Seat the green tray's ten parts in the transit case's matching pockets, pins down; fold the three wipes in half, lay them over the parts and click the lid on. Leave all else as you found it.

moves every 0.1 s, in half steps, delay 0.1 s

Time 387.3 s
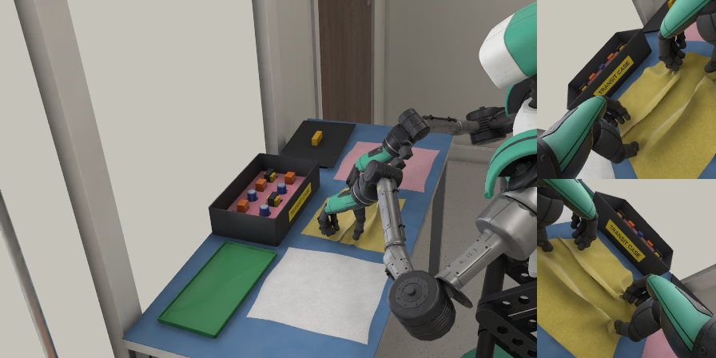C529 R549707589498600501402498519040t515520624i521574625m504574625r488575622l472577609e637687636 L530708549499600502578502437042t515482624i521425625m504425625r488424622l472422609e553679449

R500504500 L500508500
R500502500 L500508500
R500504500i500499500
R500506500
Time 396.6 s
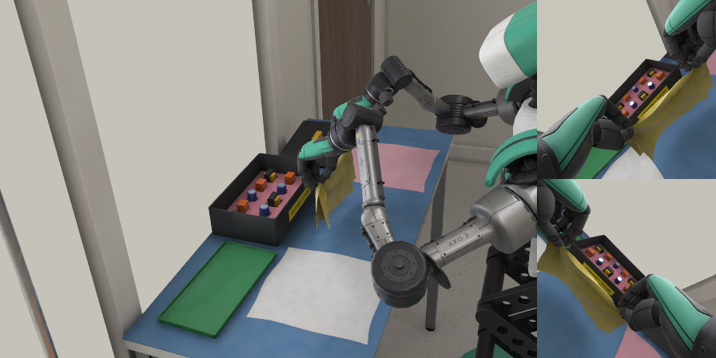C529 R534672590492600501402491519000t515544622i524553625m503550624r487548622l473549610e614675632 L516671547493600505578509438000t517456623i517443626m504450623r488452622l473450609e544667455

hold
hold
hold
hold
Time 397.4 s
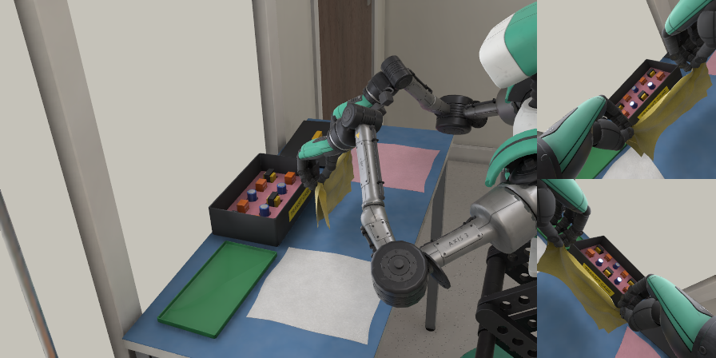C529 R534671590491600501402491519000t515544622i524553625m503550624r487548622l473549610e614675632 L516671547493600505578509438000t517456623i517443626m504450623r488452622l473450609e544667455

hold
hold
hold
hold
hold
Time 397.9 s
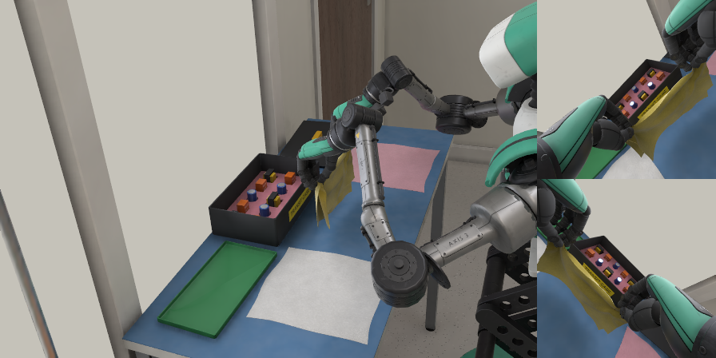C529 R534671590491600501402491519000t515544622i524553625m503550624r487548622l473549610e614675632 L516671547493600505578509438000t517456623i517443626m504450623r488452622l473450609e544667455

R497494500 L497494500
R492488504 L493488502
R484478508 L485478506
R477470510 L479468511
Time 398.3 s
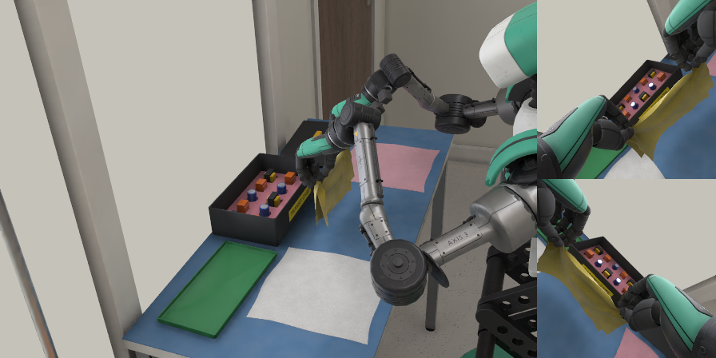C529 R533670591491600501402491519000t515544622i524553625m503550624r487548622l473549610e613674632 L515670547493600505578509438000t517456623i517443626m504450623r488452622l473450609e544666455

R472460513 L472460513
R468458515503500500500 L471456515
R465460516 L465458516
R461464518 L461464518
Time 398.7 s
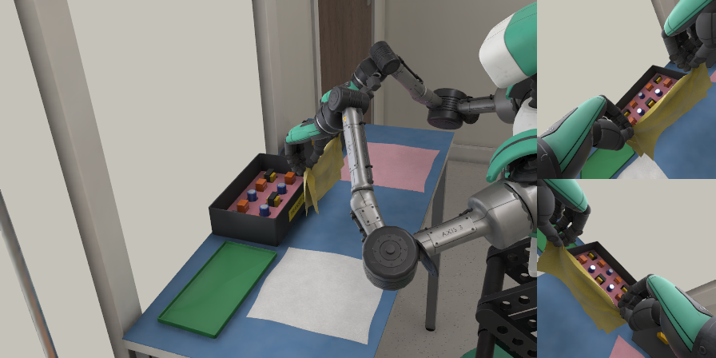C529 R527662593492600502402491519000t515544622i524553625m503550624r487548622l473549610e608669630 L509662550493600505578509438000t517456623i517443626m504450623r488452622l473450609e541662461

R456468517 L458470518
R455472518 L455474518
R455478518 L455478518
R455484518 L457484520
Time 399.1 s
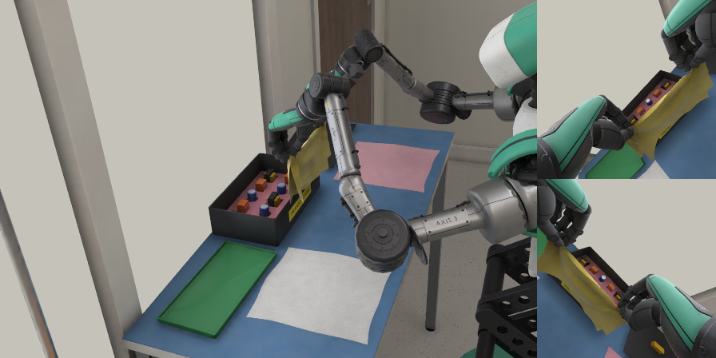C529 R518656597492600502402492519000t515544622i524553625m503550624r487548622l473549610e602663628 L500656554494600505578508438000t517456623i517443626m504450623r488452622l473450609e539658468

R455494518 L458492518
R458498518 L459498516
R461504515 L461504515
R465508513 L465508513
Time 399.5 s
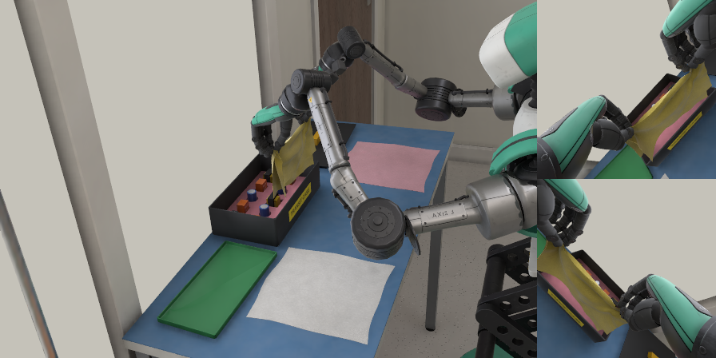C529 R509655601492600502402492519000t515544622i524553625m503550624r487548622l473549610e599660625 L491655558494600505578508437000t517456623i517443626m504450623r488452622l473450609e538655473

R471516511499500502500 L473516512
R477520510 L480522510
R483526509 L484526508
R485528506e505506504 L485528506
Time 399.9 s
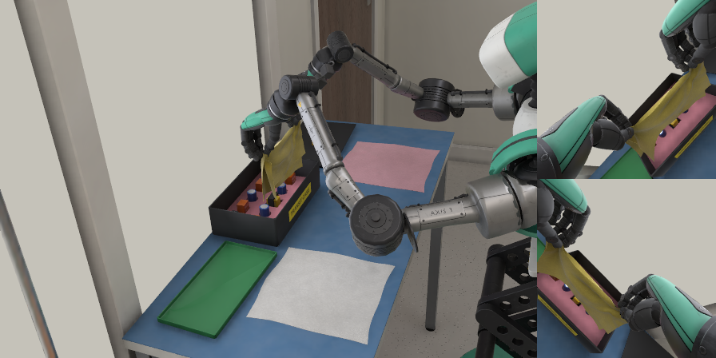C529 R503658604492600502402491519000t515544622i524553625m503550624r487548622l473549610e597659623 L485659560494600505578508438000t517456623i517443626m504450623r488452622l473450609e538655476

R491530505 L489528504
R495526504 L493528502
R497526500 L497526500
R498526499 L500526500
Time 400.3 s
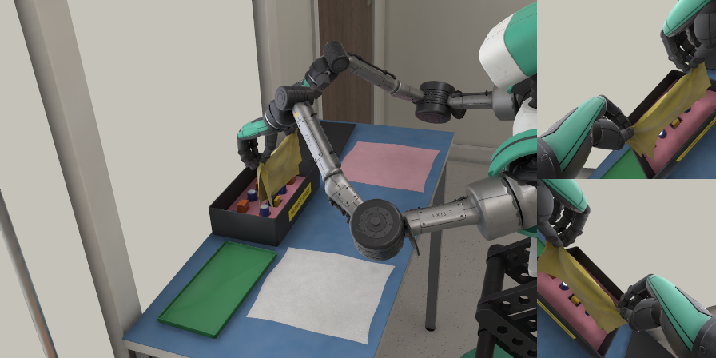C529 R501664605491600502402491519000t515544622i524553625m503550624r487548622l473549610e598661624 L483665561493600505578509438000t517456623i517443626m504450623r488452622l473450609e538658476

R500528500 L500526500e501508488
R500526500 L500526500
R500524500 L500524500502500501500
R500522500 L499522502
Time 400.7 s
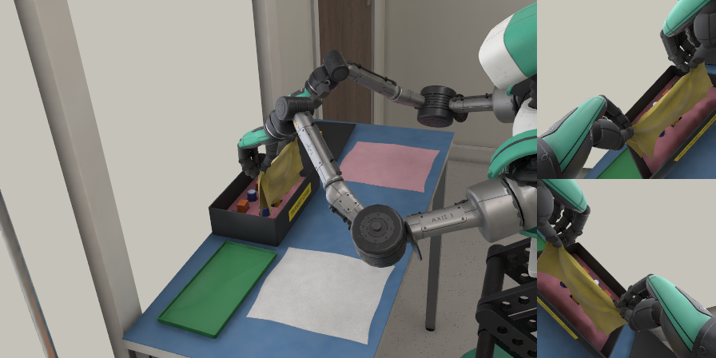C529 R501670605491600502402491519000t515544622i524553625m503550624r487548622l473549610e599664624 L483670561493600506578509438000t517456623i517443626m504450623r488452622l473450609e539660474

R500522500500500503500 L500522500
R500522500 L500522500
R500522500 L500520500502502501500
R499518502 L500518500
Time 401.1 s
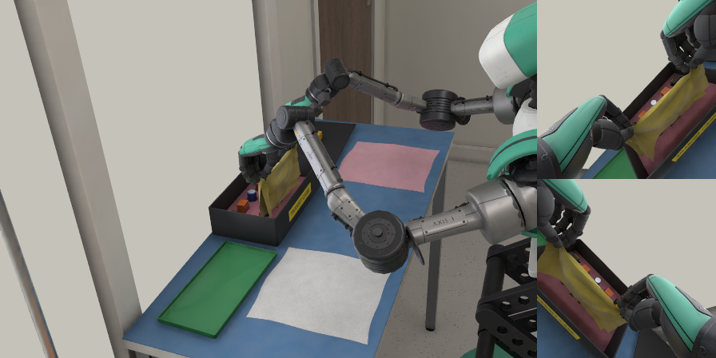C529 R500675605490599502402490519000t515544622i524553625m503550624r487548622l473549610e601667624 L483675561493600506578510438000t517456623i517443626m504450623r488452622l473450609e539663473

R500512500 L498514499
R500506500 L500508500
R500502500 L500502500
hold
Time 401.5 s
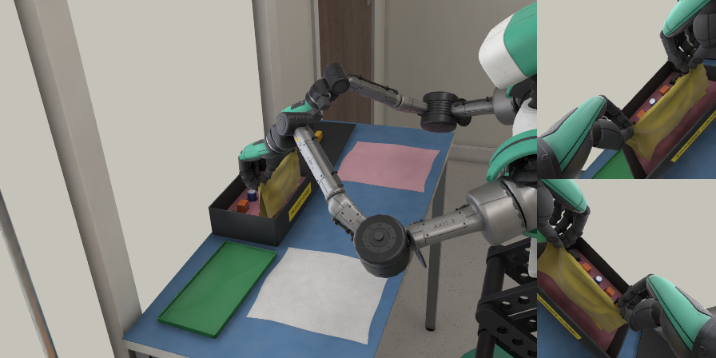C529 R500677605490599502402490519000t515544622i524553625m503550624r487548622l473549610e601669624 L483678561492599507577510437000t517456623i517443626m504450623r488452622l473450609e540664473

hold
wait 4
R500500500 L500502500
R497504500500500503500 L499504502
R496510502 L495510504500498503500
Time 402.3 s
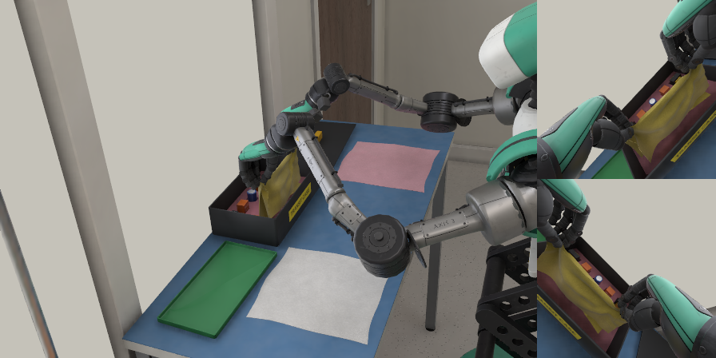C529 R500677605490599502402490519000t515544622i524553625m503550624r487548622l473549610e601669624 L483678561492599507577510437000t517456623i517443626m504450623r488452622l473450609e540664473

R492516504 L492516504
R489520504500500503500 L489520504500500503500
R486520505 L488520506503500502500
R485520506500502503500 L485518506
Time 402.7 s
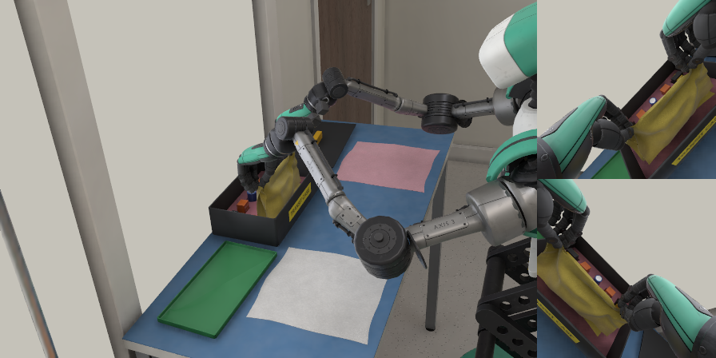C529 R498680605488599502402488518000t515544622i524553625m503550624r487548622l473549610e602670624 L481681562491599507577512438000t517456623i517443626m504450623r488452622l473450609e540666473

R484518508500502503500 L484516508502500504500
R484516508502500504500 L484516508
R484516508 L484516508
R482516506500500503500 L482516506503500502500
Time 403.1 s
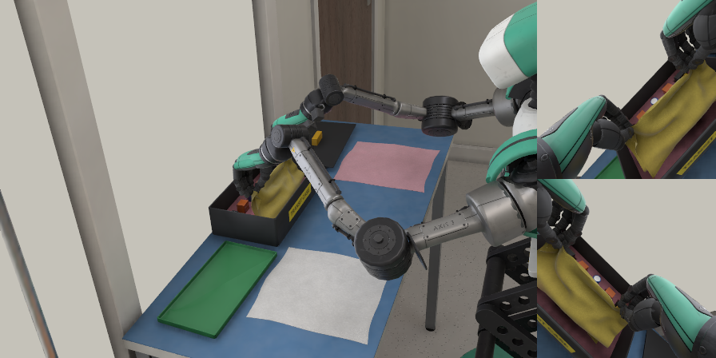C529 R495684607487599503403486519000t515544622i524553625m503550624r487548622l473549610e601671623 L478685564489599508577514438000t517456623i517443626m504450623r488452622l473450609e541667474

R481516508499500504500 L479516507
R479514507 L479514507502500504500
R481512508502500504500 L480510510502500504500
R480510510502500504500 L480510510
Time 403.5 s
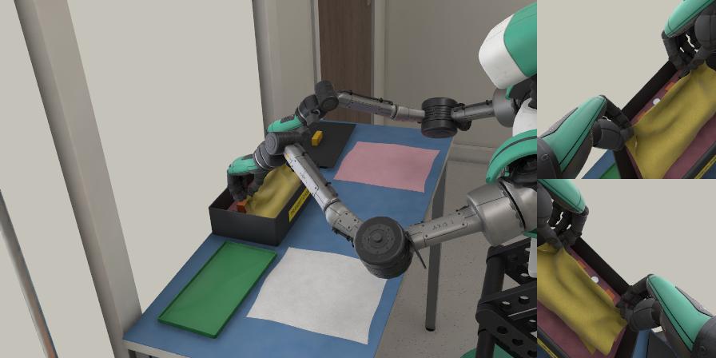C529 R491688609485599503403484519000t515544622i524553625m503550624r487548622l473549610e600672621 L473688565488599510577516438000t517456623i517443626m504450623r488452622l473450609e541668476

R478510508501500506500 L479510507503500502500
R478510508 L478510508504500505500
R478508508501500506500 L478510508
R481506508 L481508508503500502500
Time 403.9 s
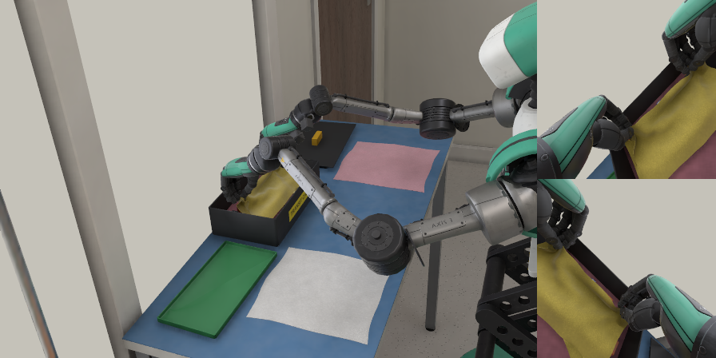C529 R486690611482598504403482518000t515544622i524553625m503550624r487548622l473549610e599671620 L469690567485598511577519438000t517456623i517443626m504450623r488452622l473450609e541668479

R484508508 L484506508503500502500
R488506506500500503500 L488504506
R493504502 L493502502
R497500500 L497500500
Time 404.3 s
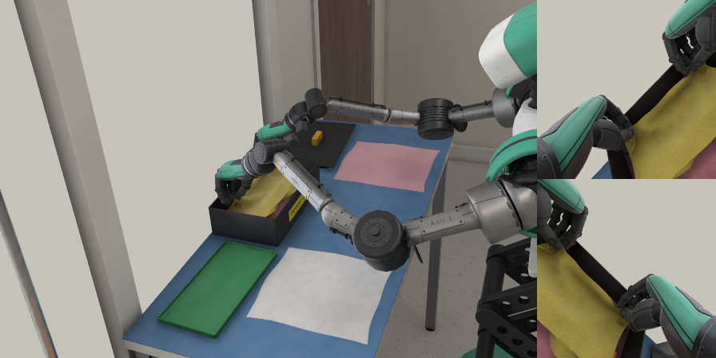C529 R483692612480598504404480518000t515544622i524553625m503550624r487548622l473549610e597671618 L465692569484598513576520439000t517456623i517443626m504450623r488452622l473450609e541668482

hold
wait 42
Rt503522489i496485493m501494497 Li503519493r500499500l500499500
Rt502513494i496491496m501500499r500505500l499505500 Lt501486493i503514494m500499499r499495500l499495500
Rt500496501i496503500m501509501r500509500l499510500 Lt498504499i503501498m500491501r500489500l497488501
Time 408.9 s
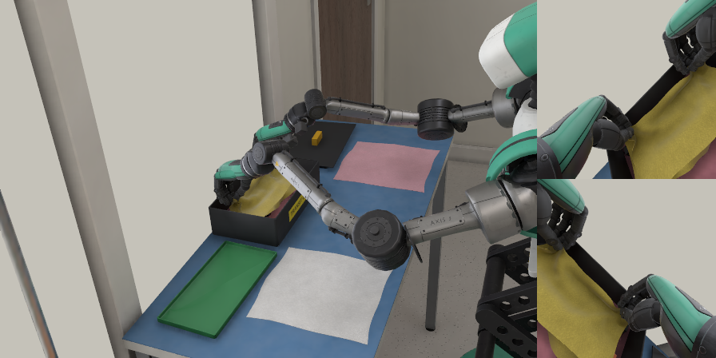C529 R482692612479598504404479518000t515544622i525552625m503550624r487548622l473549610e597671618 L465692569484598513576521439000t517456623i517443626m504450623r488452622l473450609e541668482

Rt499485503i497512501m500511501r499520502l499517500 Lt497515502i502492500m500488502r500485501l499484500
Rt501482503i499513500m500513501r500514500l500514500 Lt496517502i502491499m500486502r501490500l500489500
Ri499510500r500507499 Lt498514502i501492500m500492501r500492500l501494499
Rt500495500i499504500m500504500r501502498 Lt500505500i500497500l501497500
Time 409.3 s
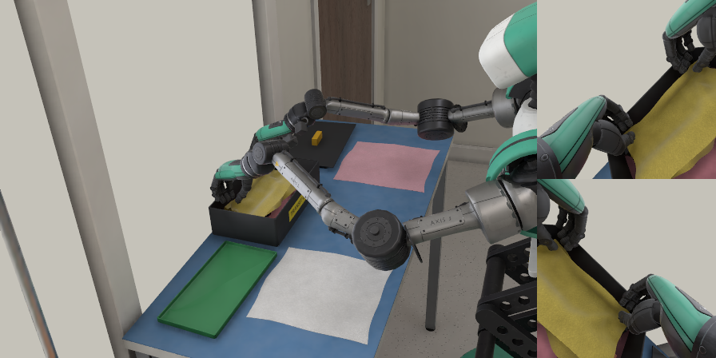C529 R482692612479598504404479518014t515533624i522562625m504561625r487564623l471564610e597671618 L465692569484598513576521439014t515467624i521437625m504438625r488438622l471435610e541668482

Rl501501500 Lt500501500
Rr500501500
Ri500499500
hold
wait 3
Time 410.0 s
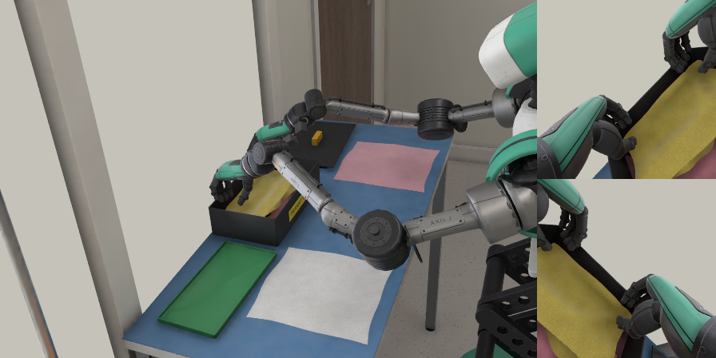C529 R482692612479598504404479518022t515528624i521565625m504565625r487566621l473568610e597671618 L465692569484598513576521439023t515472624i521434625m504434625r487434622l472432610e541668482

R500496500 L500496500
R500492500 L502492501
R501486498 L502484501
R503478500 L503478500
R503470500 L504470498
